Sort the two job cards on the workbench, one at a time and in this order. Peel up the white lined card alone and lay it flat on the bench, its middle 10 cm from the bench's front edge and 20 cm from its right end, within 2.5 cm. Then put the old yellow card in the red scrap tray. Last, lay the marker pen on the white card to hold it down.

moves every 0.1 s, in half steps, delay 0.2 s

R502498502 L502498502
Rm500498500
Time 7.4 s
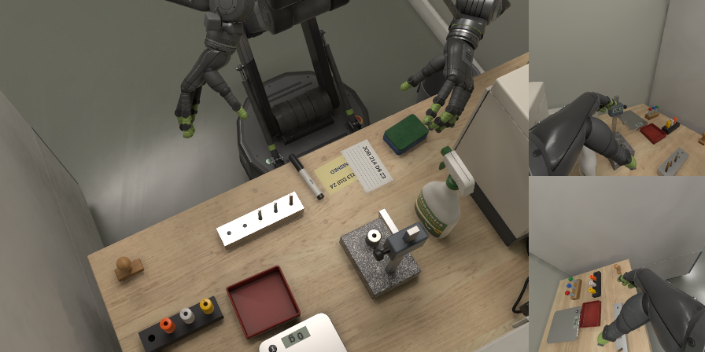C565 R470736391530558424406532487096t515488623i521606624m504606625r487607622l472604602e412704466 L567737401434562458477538590096t515512623i521394624m504394625r487393622l472396602e623773492

Ri498500500m500481499r500489501l500498501
Ri496500500m500456485r500458494l502476507
Ri495500500m502444462r502436467l506446496
Ri496500500m502457456r503447447l507438468
Rm502480467r502475452l504460454
Rl502486464
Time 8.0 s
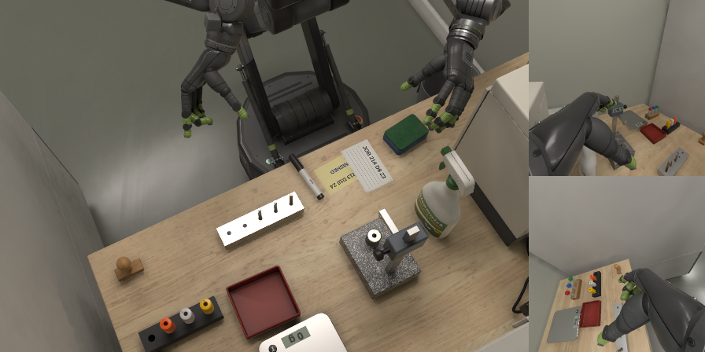C565 R470736391530558424406532487074t515488623i516605624m505549592r489544593l477552599e412704465 L567737401434562458478538590096t515512623i521394624m504394625r487393622l472396602e623772492

Rm500498493
Ri500497501m500500495r500500498l501501493
R506500502503498492500t500506501i500489501 L497496518
R514508499510496477500t500511502i500484500 L493492538
R524518496517494459500t500512501i500486496 L492488562
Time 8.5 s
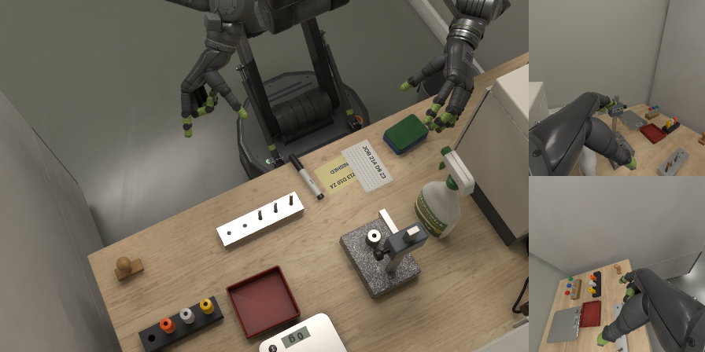C565 R470736391532558425407533486068t515489623i515601625m506543574r490540567l479539560e411704465 L567737401434562458478538590096t515512623i521394624m504394625r487393622l472396602e623773492

R534526494524494442500t500511499i500489489 L494486580
R543532493529494430500t500510494i500495492 L500486588
R547536493532496422500t500510490i500497495 L508486591
R549538491532496420500t501507498i500497499m500500499r500500498l500500499 L518486589
R551538494532498420500t500497503i500499499m500500501r500500499l500499500 L526488586
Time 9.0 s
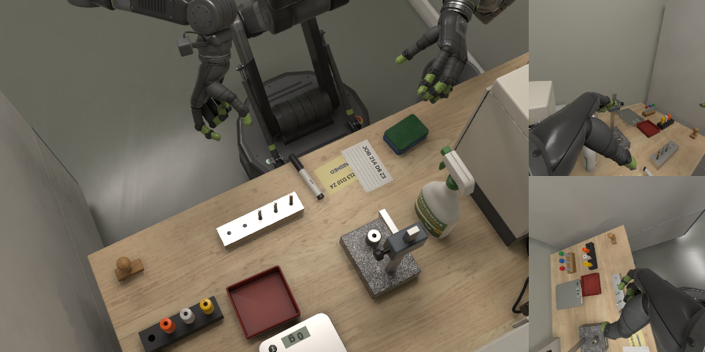C565 R480743389562548437435576494041t515508620i516584616m506543574r490540567l479539559e406719462 L566734420434562457477538590096t515512623i521394624m504394625r487393622l472396602e629775499

R551538494532502420500t500499499 L527490576
R552538496530506418500t499501496i499500500m500500501l500500501 L524492564
R552538498528508418500t500506495i500498500m500500498r500501498l501501499 L515494541
R552540500528510418500t499502497i499500500m500500499r500500501l501500500 L509496521
R552538502530514420500t500502500i500498499m500500498r500500499l501500499e503610514
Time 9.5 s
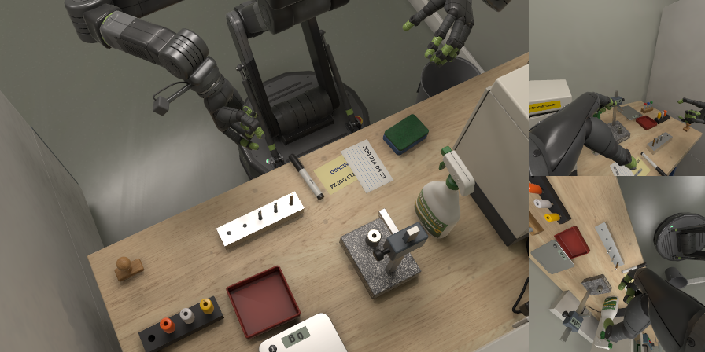C565 R493752388581511443499598517037t515510617i515582615m506543574r490540565l478539559e402745461 L571732436434562457477538590096t515512623i521394624m504394625r487393622l472396602e636776508

R554536506532518422500t500499498i500502500m500500501r500500501l500500501
R557534510533522424500t500501500i500499499m501500500l500501500
R561532512535524424500t500499498i500502500m500500501r500500501l500500501
R551524512530522440500
R539516511523516460500
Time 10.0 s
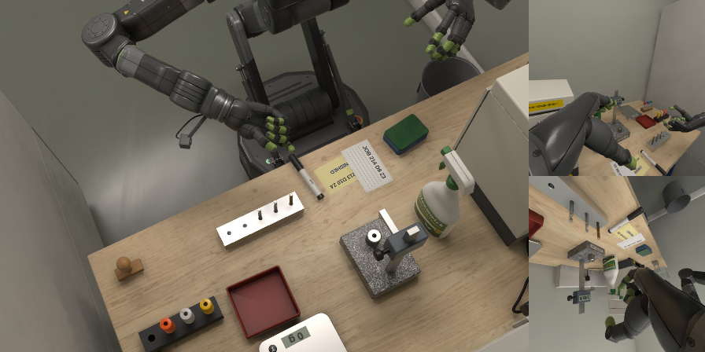C565 R506759387565477428564569535036t515512615i515581614m506543574r490540566l479540559e404768465 L572732437434562458478538590096t515512623i521394624m504394625r487393622l472396602e636776509

R530508508518512475500t500499499
R526506508518510479500
R524508506517510481500e503480484
R525508510516508479500e518542495
R533508512520508477500e548620507 L502498502
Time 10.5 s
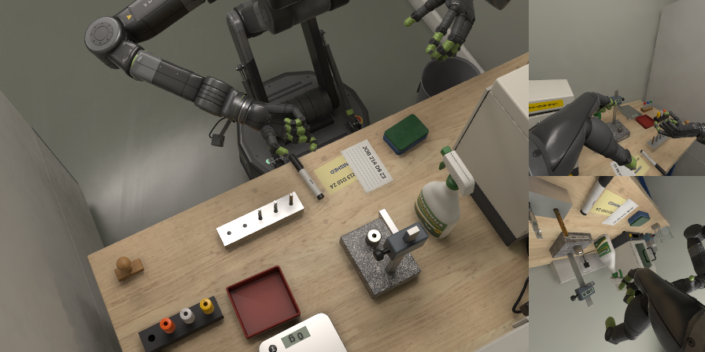C565 R512762388549475417583543536038t515511614i515583615m506543574r490540566l479539560e404765462 L571732437434562458478538590096t515512623i521394624m504394625r487393622l472396602e636775508

R541510513530512478500e578652509
R547508509538514479500e596644503
R551510510544516479500e603614495
R567518517557516484500e622596479
R580526526573514491500e639570458
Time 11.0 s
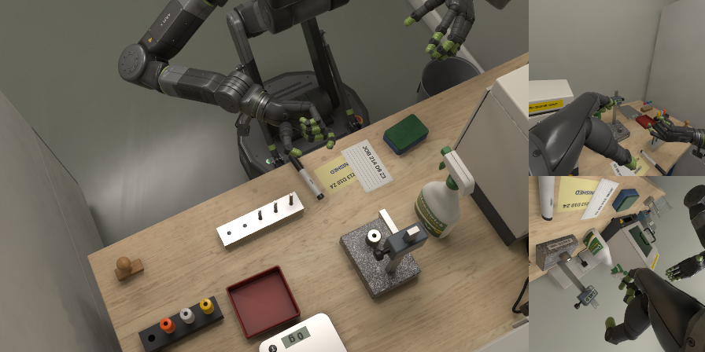C565 R522766390536489407592517534038t515510614i515583615m506543574r490540566l479539560e423796463 L571732437434562458478538590096t515512623i521394624m504394625r487393622l472396602e636775508

R586540532582508504500e629532437
R580558536585502516500e602492425
R568580537582498528500e581476432
R559598538578494536500e576478447
R553608538572492537500e575486463
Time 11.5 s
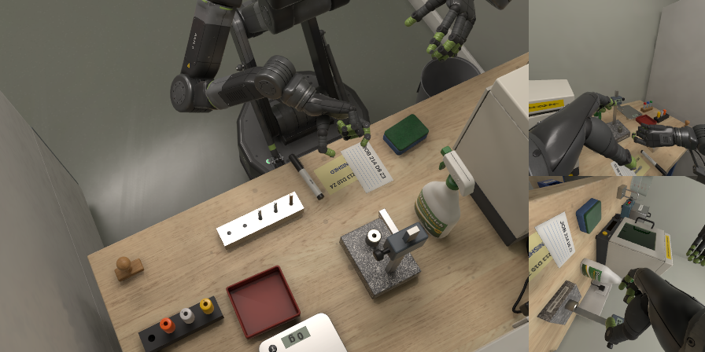C565 R541780397528550418595500532038t515510614i515583615m506543574r490540566l479539560e450803449 L572732437434562458477538590096t515512623i521394624m504394625r487393622l472396602e636775508

R546606533562492534500
R534588524548494527500
R525564518535496520500
R511532511519498509500
R504510506
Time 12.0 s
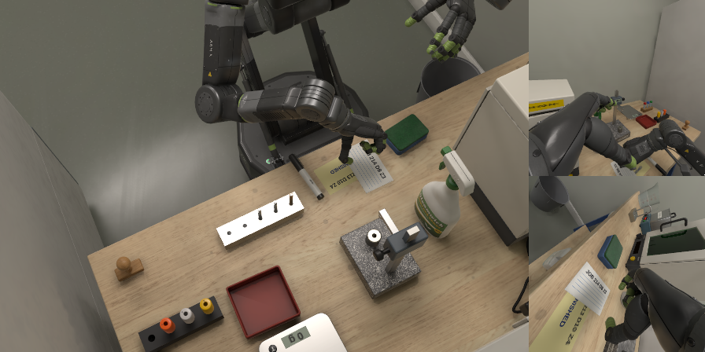C565 R551805405512588454592507539038t515510614i515583615m506543574r490540566l479539560e465801443 L572732437434562458477538590096t515512623i521394624m504394625r487393622l472396602e636775508

R498498502502500500500
hold
hold
R500498502
hold
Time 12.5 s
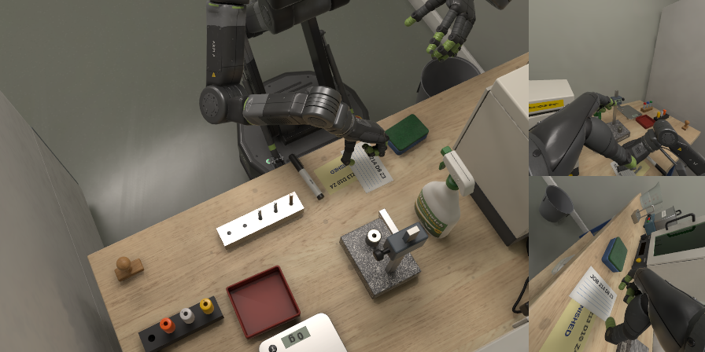C565 R551807406511590457592507539038t515510614i515583615m506543574r490540566l479539560e467801443 L572732437434562458478538590096t515512623i521394624m504394625r487393622l472396602e636775508

R500496504 L498496504
hold
hold
hold
R510518505500498500500t500498504i500503504 L500498502
R517538509
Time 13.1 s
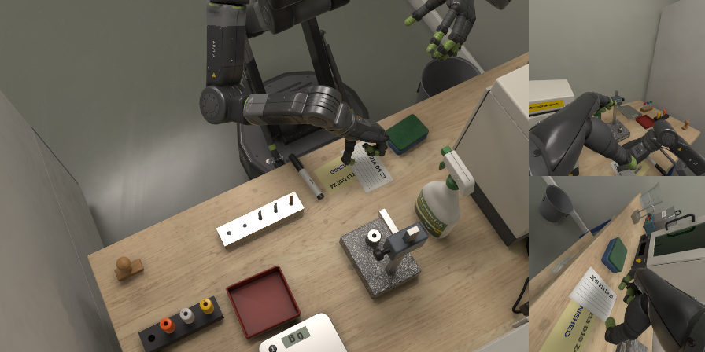C565 R551807406511590457592507539038t515510614i515583615m506543574r490540566l479539560e467801443 L572732437434562458478538590096t515512623i521394624m504394625r487393622l472396602e636775508

R519548511500498500500t500498503
R511540509
R506524506
hold
hold
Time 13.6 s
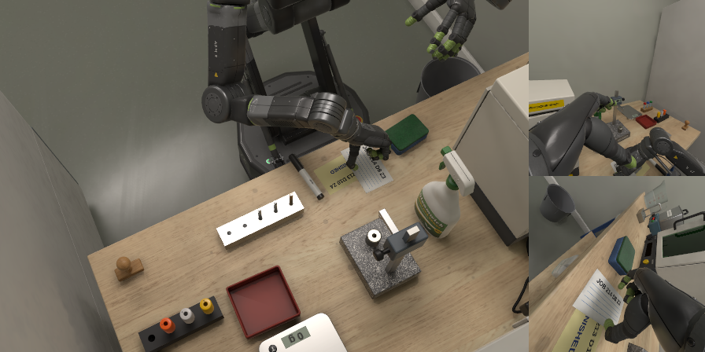C565 R555816407511590458591507540041t515508617i515586619m506543574r490540566l479539560e467804446 L572732437434562458477538590096t515512623i521394624m504394625r487393622l472396602e636775508

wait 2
R498500502498500498500
R496504502
R496508502
R498510502
R500510502
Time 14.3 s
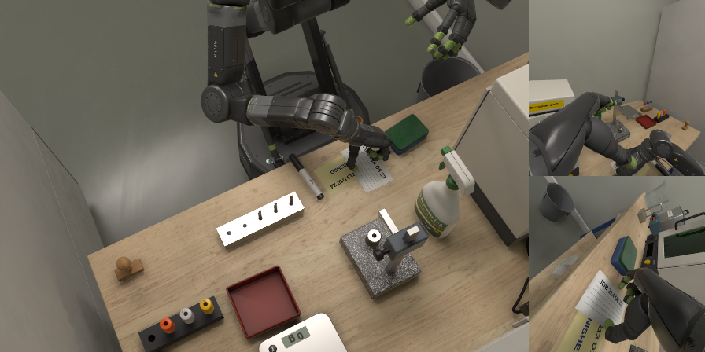C565 R555817408513589457591507540042t515508617i515586619m506543574r490540566l479539560e466805447 L572732437434562458478538590096t515512623i521394624m504394625r487393622l472396602e636775508

R500498502
hold
hold
hold
hold
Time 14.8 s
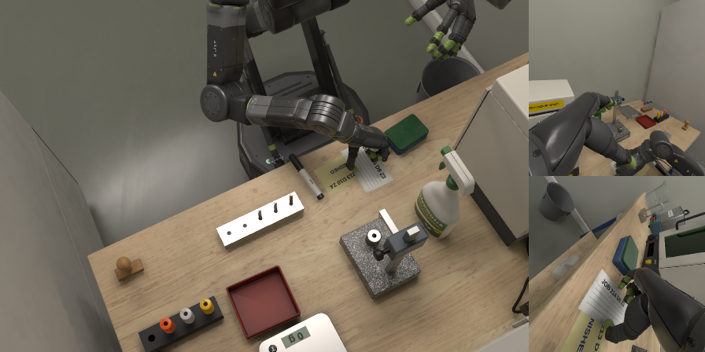C565 R555818408513589457591506540041t515508617i515586618m506543574r490540566l479539560e466805447 L572732437434562458477538590096t515512623i521394624m504394625r487393622l472396602e636775508

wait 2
R496500500
R492500497500500502500
R488500495
R486500495
R488502497502500496500
R492504499505500490500i501498500
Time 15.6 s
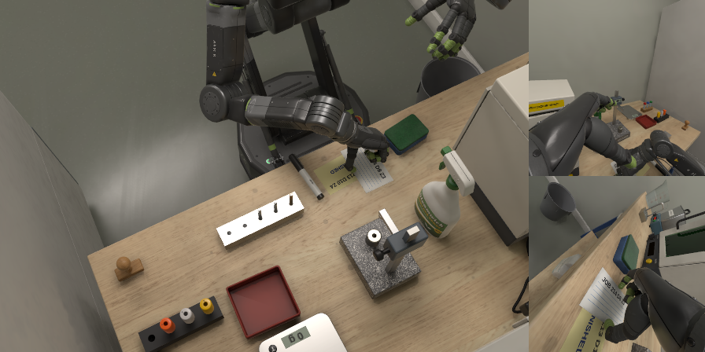C565 R553818407512589457591507540042t515508617i515587618m506543574r490540566l479539560e465805447 L572732437434562458477538590096t515512623i521394624m504394625r487393622l472396602e636775508

R496502500505500490500
hold
R498500502i501498500
R498500502500500500500
hold
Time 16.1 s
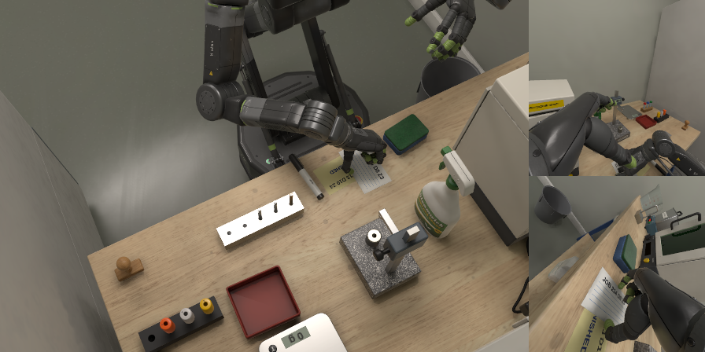C565 R552818407517590459592501540042t515508617i515585618m506543574r490540566l479539560e463806448 L572732437434562458478538590096t515512623i521394624m504394625r487393622l472396602e636775508

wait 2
Rt500503496i500497496
Rt500504500i500496500r500500499l500500499
R500498502t500505500i500495500m500500497r500500497l500500497
Rt500505501i500494500l501500497
Rt501506498m500500497r500500497
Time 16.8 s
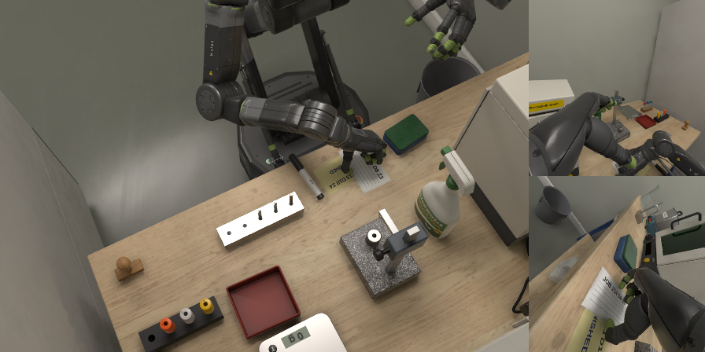C565 R552818407517590459592501540041t515509616i515585617m506544573r490540565l478539559e463806448 L572732437434562458478538590096t515512623i521394624m504394625r487393622l472396602e636775508

Ri501494498m500500497r500500497l501501498
hold
Rt499504499m500500497r500501498l500500498
Rm500500497r500501498l500501498
hold
R500494502
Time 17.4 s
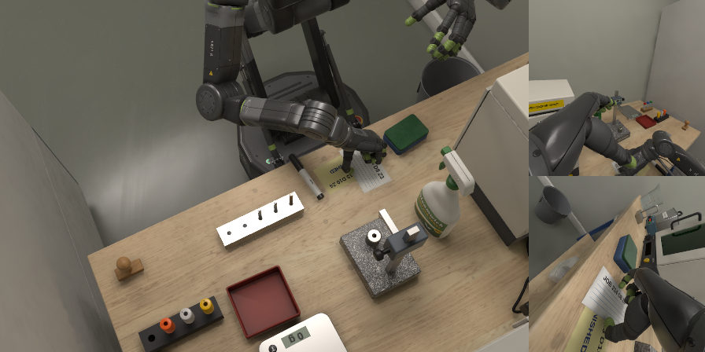C565 R552818407517590459591501540040t516510616i515587617m506544568r490540561l479540555e463806448 L572732437434562458478538590096t515512623i521394624m504394625r487393622l472396602e636775508

R500488502
R500482502
R498478502
R498474502
R498472502
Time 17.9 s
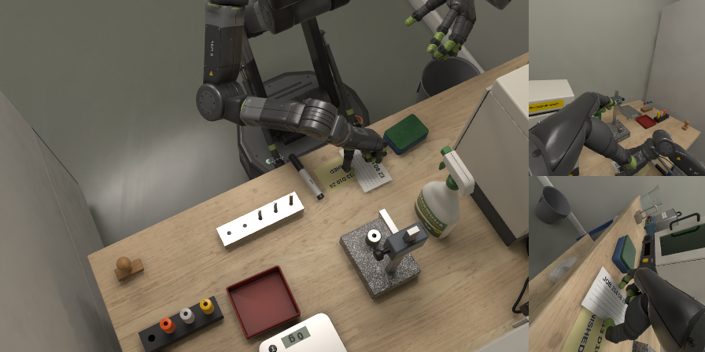C565 R552816407517590459591501540040t515510616i515586616m506544566r490541560l479541554e464805447 L572732437434562458478538590096t515512623i521394624m504394625r487393622l472396602e636775508

R500478502
hold
hold
hold
R498474502
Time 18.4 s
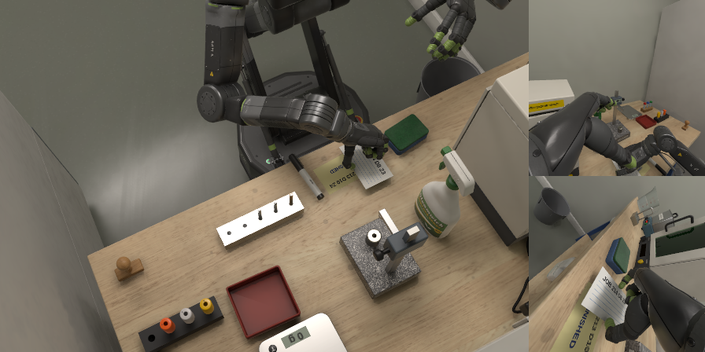C565 R552812407517590459591501540040t515510616i515586616m506544566r490541560l479541554e464804446 L572732437434562458478538590096t515512623i521394624m504394625r487393622l472396602e636775508

R498448502
R498416500
R492400497
R469398486500506500500
R440410472500514500500
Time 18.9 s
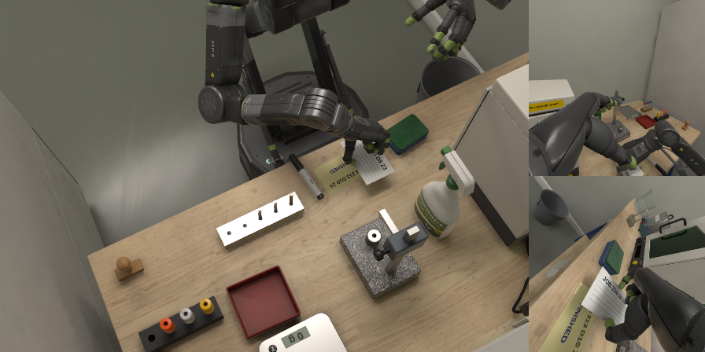C565 R552801406517590459592501540040t515510616i515586616m506544566r490541560l479541554e467798440 L572732437434562458478538590096t515512623i521394624m504394625r487393622l472396602e636775508

R413444458500528500500
R397472451500538500500
R393494448502546500500
R392496444500550500500
R394498446500554500500e440500520
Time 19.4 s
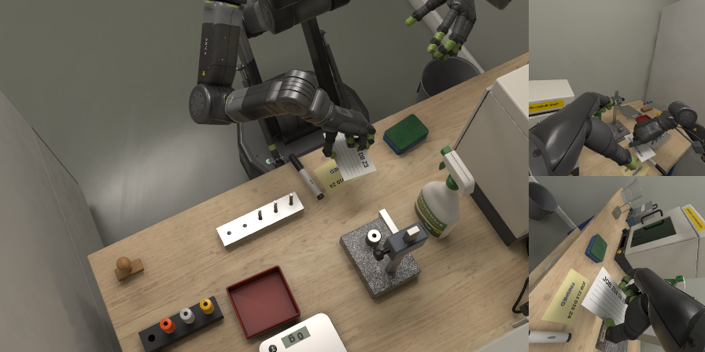C565 R534786397508590457598501521040t515510616i515586616m506544566r490541560l479541554e455793438 L572732437434562458478538590096t515512623i521394624m504394625r487393622l472396602e636775508

R394498444500558502500e446500520
R394498446500560502500
R392498444500560502500
R394498444500560502500
R394498444500562502500
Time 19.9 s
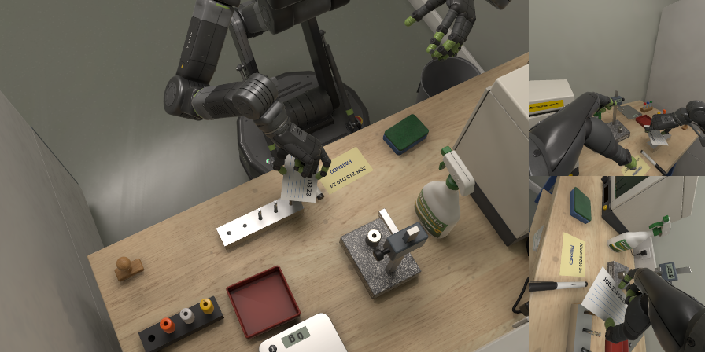C565 R506786384488590458596501473040t515510616i515586616m506544566r490541560l479541554e442792443 L572732437434562458478538590096t515512623i521394624m504394625r487393622l472396602e636775508

R396498445498560502500
R392498442498560502500
R392498442500556500500
R392498444500554500500
R392498444500548502500
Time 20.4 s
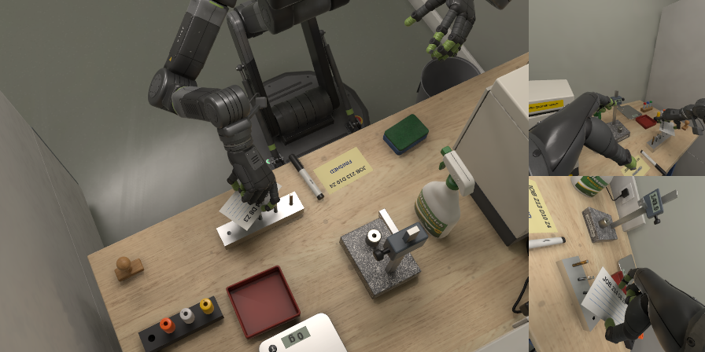C565 R478786370469590470571501429040t515510616i515586616m506544566r490541560l479541554e435789445 L572732437434562458478538590096t515512623i521394624m504394625r487393622l472396602e636775508

R392502442498542502500
R401524447498530502500
R415552456498520502500
R444578474
R475590490
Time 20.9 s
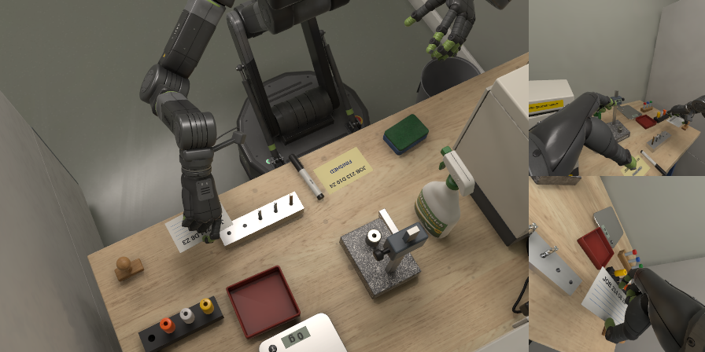C565 R452790357460590483542501409040t515510616i515586616m506544566r490541560l479541554e431787445 L572732437434562458478538590096t515512623i521394624m504394625r487393622l472396602e636775508

R496582500
R502560502500500500500
R502532502
hold
hold
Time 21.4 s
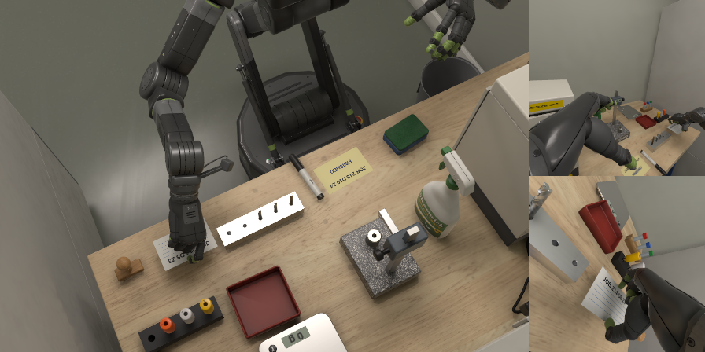C565 R446808354460590484539501408040t515510616i515586616m506544566r490541560l479541554e431793451 L572732437434562458478538590096t515512623i521394624m504394625r487393622l472396602e636775509

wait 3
R502496502
R504494502
hold
hold
Rt499504499i501493500r500501499
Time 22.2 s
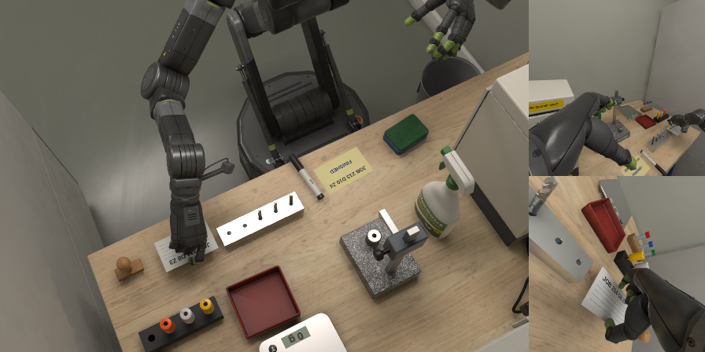C565 R446809354459590484539501408040t515510616i515586616m506544566r490541560l479541554e431793451 L572732437434562458478538590096t515512623i521394624m504394625r487393622l472396602e636775508

hold
R498500502
R492510497
R487524491
R483532489
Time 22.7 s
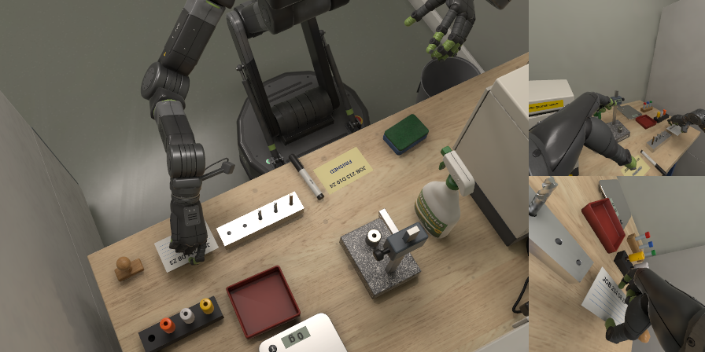C565 R446809354459590484539501408040t514510616i515586617m506544566r490542559l479541554e431793451 L572732437434562458478538590096t515512623i521394624m504394625r487393622l472396602e636775508

R485536489498498500500
R488530493
R496520498
R498508502
hold
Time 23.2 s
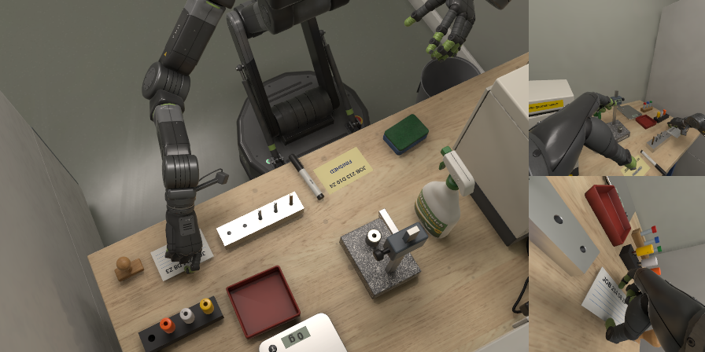C565 R442817351460590483540501408040t514510616i515586617m506544566r490542559l479541554e431795452 L572732437434562458478538590096t515512623i521394624m504394625r487393622l472396602e636775508

hold
R502496502
hold
R502494502t500502500i500496500
R502492500500502500500t499500500i500499500
R502492500t500499502i500501502
R502494502t500499503i500502503
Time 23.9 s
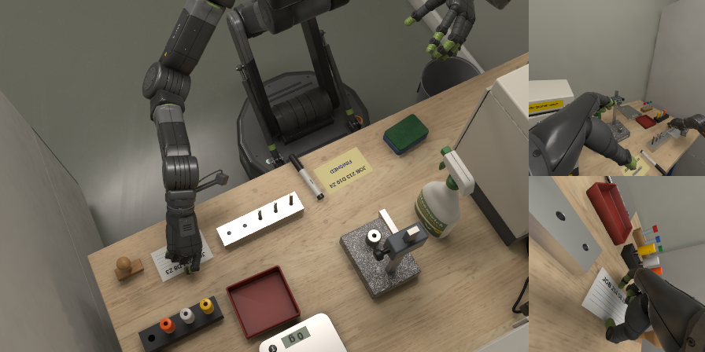C565 R442818351460590483540500408040t514509616i515586617m506544566r490542559l479541554e431795452 L572732437434562458478538590096t515512623i521394624m504394625r487393622l472396602e636775509

Rt500498505i500504505m500500501r500500501l500500501
Rt501498503i500502503m500500504r500499503l500499502
Ri500500502m500500506r500499505l500499504
R500492502t501499501m500500506r500499505
R502470502l501499503
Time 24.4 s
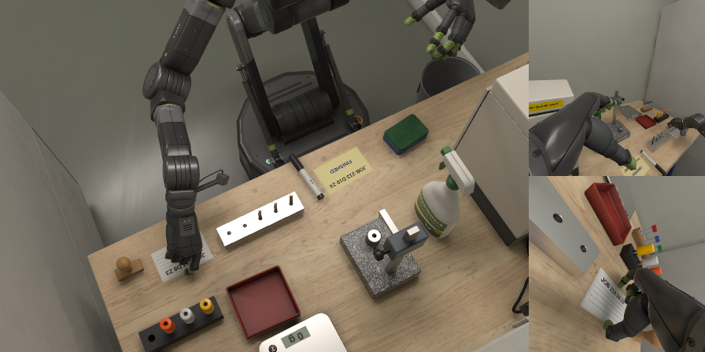C565 R443817351460590483539501408044t515507621i515589622m506543570r490541562l478540556e432795452 L572732437434562458478538590096t515512623i521394624m504394625r487393622l472396602e636775508

R502440502t500499500i500499500m500500502r500500502l500500502
R504406502
R508384505500498500500r500500501l500500501
R529378518502488500500
R554390534502476500500
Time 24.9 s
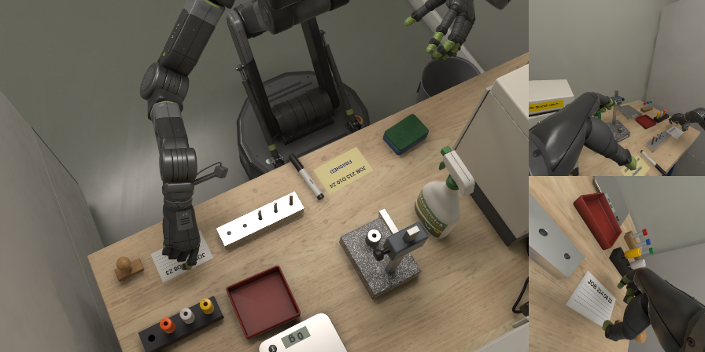C565 R443802351460590483540500408045t515506621i515588622m506543574r490540565l478540559e431789448 L572732437434562458478538590096t515512623i521394624m504394625r487393622l472396602e636775509

R584426554502462500500e495482490
R606464566504452498500
R617490572506442498500
R619498573506436498500
R615500570506434498500
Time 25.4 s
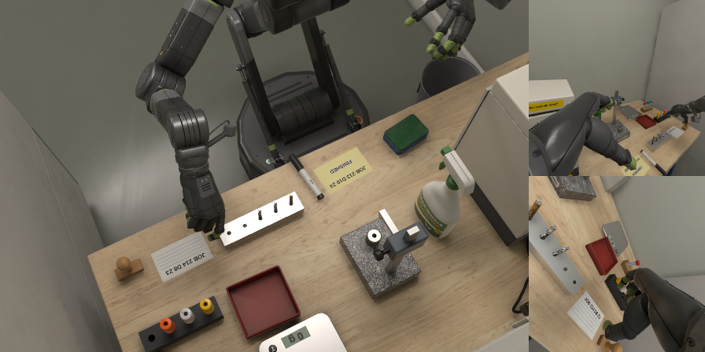C565 R464786363467590473567502426045t515506621i515588622m506543574r490540566l479539559e431786445 L572732437434562458478538590096t515512623i521394624m504394625r487393622l472396602e636775508

R613502570506434496500
R609500568504434496500
R608500566506432496500
R608498566506432496500
R610500564506434496500
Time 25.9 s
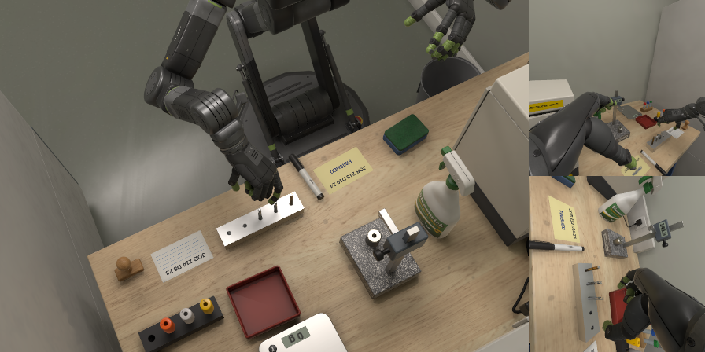C565 R492786378486592463596504473045t515506621i515588622m506543574r490540566l479539559e436789444 L572732437434562458478538590096t515512623i521394624m504394625r487393622l472396602e636775508

R614500566504436496500
R617500568504436498500
R617500570504438498500e580508476
R617506568506444498500
R606532562504456498500
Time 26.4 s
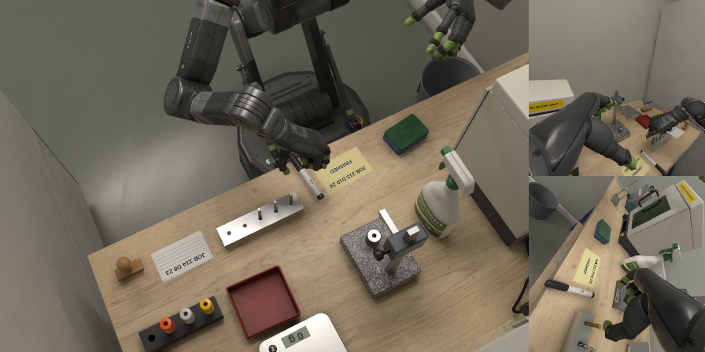C565 R521786394508593465596503528045t515506621i515588622m506543574r490540566l479539559e451790437 L572732437434562458478538590096t515512623i521394624m504394625r487393622l472396602e636775508

R589564552502470498500
R556596536502484498500
R523606518
R504596506
R500572502
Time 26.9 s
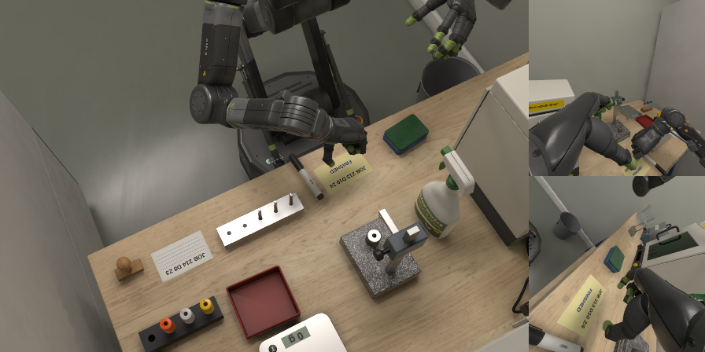C565 R539803404516594471587501550045t515506621i515588622m506543574r490540566l479539559e460798441 L572732437434562458478538590096t515512623i521394624m504394625r487393622l472396602e636775508

R500536500
hold
R500498502
hold
hold
hold
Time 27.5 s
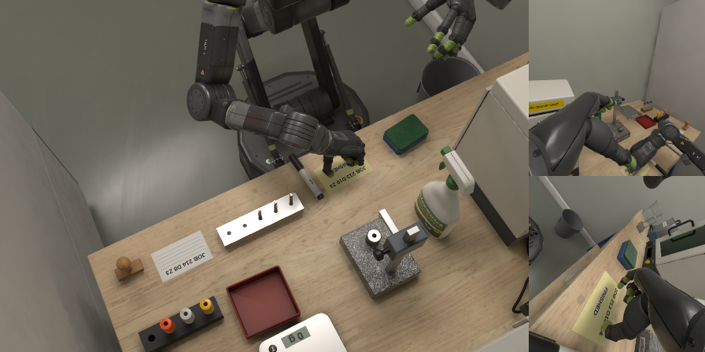C565 R540813404516594470587501550045t515506621i515588622m506543574r490540566l479539559e458801445 L572732437434562458478538590096t515512623i521394624m504394625r487393622l472396602e636775508

R498498502
R496498502
hold
hold
R500498502
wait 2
Rt500499501i500501501
Rt500495502i499505502
Rt501491503i500510503
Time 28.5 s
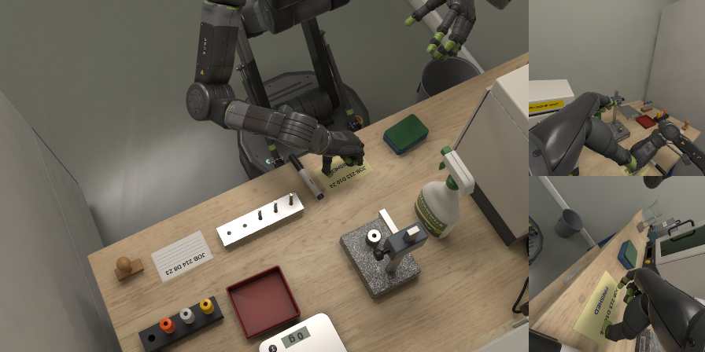C565 R539813404516594471587501550046t515506621i515589622m506543574r490540566l479539559e458801445 L572732437434562458478538590096t515512623i521394624m504394625r487393622l472396602e636775508

Rt501486502i500514501
Rt502487501i501508501
Rt500491499i501507499
Rt499496499i500503499
hold
hold
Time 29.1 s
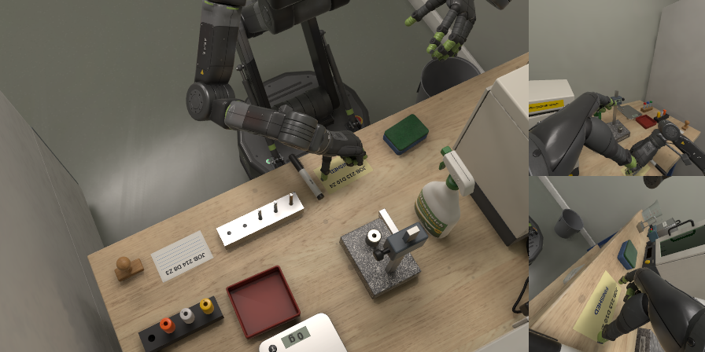C565 R539813404516594471587501550070t516488623i516604624m506543574r490540566l479539559e458801445 L572732437434562458478538590096t515512623i521394624m504394625r487393622l472396602e636775508

hold
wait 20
R500500502
R498504504
R498508506500498498500e499510510
R496510506
